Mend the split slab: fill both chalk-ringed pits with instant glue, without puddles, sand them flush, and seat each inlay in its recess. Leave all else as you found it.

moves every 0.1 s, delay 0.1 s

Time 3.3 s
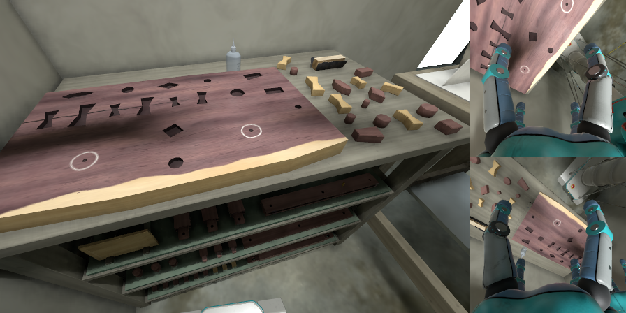C547 R542474320499600500401499488126t500427623i572500623m500572623r428500623e607444295 L474493311500600501599500513126t500573623i573500623m500427623r427500623e406449285 E493547

R500479499e500484500 L500480499e500482500
R500479499e500484501 L500480499e500482500
R500478499e500482501 L500477499e500480500
R500477499e500481500 L500477499e500479500
R500479499e500482500 L500479498e500481500
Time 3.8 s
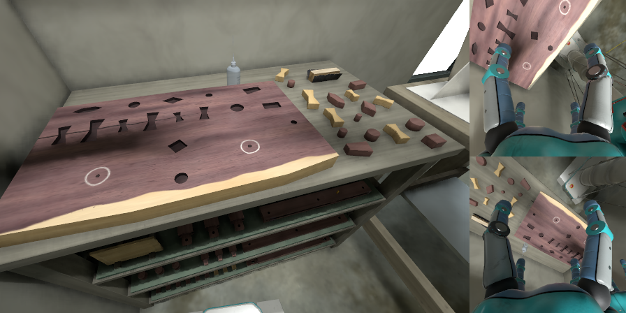C547 R542474320499600500401499488126t500427623i572500623m500572623r428500623e607446296 L474493311500600501599500512126t500573623i573500623m500427623r427500623e406449284 E493547

R500479499e500483501 L500479499e500481500
R500477499e499483501 L500477499e500480500
R500478499e499483501 L500478499e500480500
R500480498e500483501 L500480499e500481500
R500478498e500482501 L500478499e500481500
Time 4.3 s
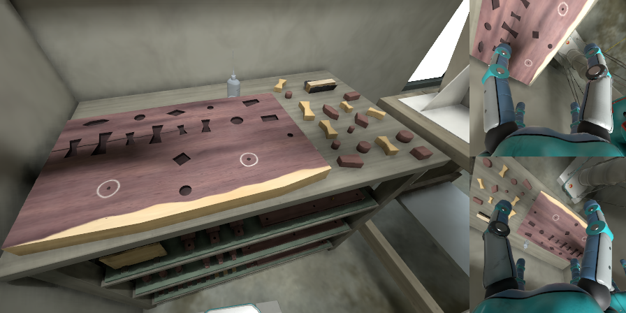C547 R542474320499600500401499488126t500427623i572500623m500572623r428500623e607447296 L473493311500600501599500512126t500573623i573500623m500427623r427500623e406449284 E493547

R500477499e499482501 L501477499e500480500
R501478499e499483501 L500478499e500481500
R501480499e500484501 L500480499e500482500
R500480499e499484501 L500480499e500482500
R500482499e499486501 L501482499e500483500
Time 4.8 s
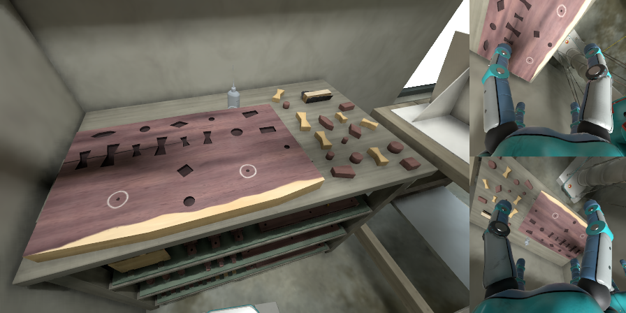C547 R542474320499600499401499488126t500427623i572500623m500572623r428500623e606449297 L474493311500600501599500512126t500573623i573500623m500427623r427500623e406450284 E493547

R500486499e500489501 L500486499e500486500
R500490499e500493502 L500490499e499491500
R500494499e499499502 L500494499
hold
L500498498
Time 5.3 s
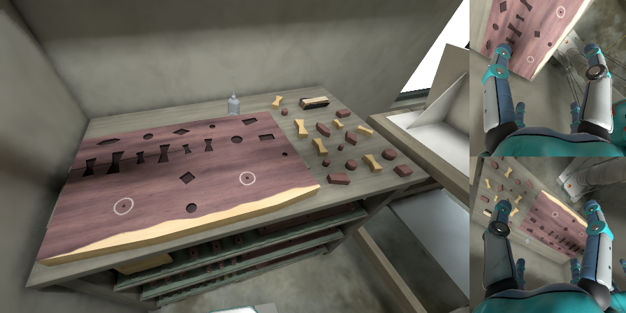C547 R542476320499600499401499488126t500427623i572500623m500572623r428500623e606450297 L474495311500600501599500513126t500573623i573500623m500427623r427500623e406450285 E493547

R500497498
hold
hold
B497500498
B486500490
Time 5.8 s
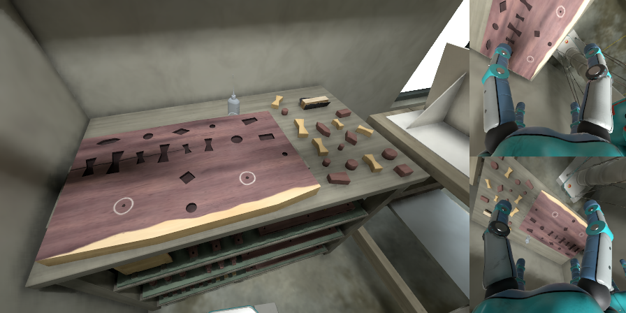C547 R542476320499600499401499488126t500427623i572500623m500572623r428500623e606450297 L474495311500600501599500512126t500573623i573500623m500427623r427500623e406450285 E493547

B473500481
B469500478
B476499481
B489498486
B497498489
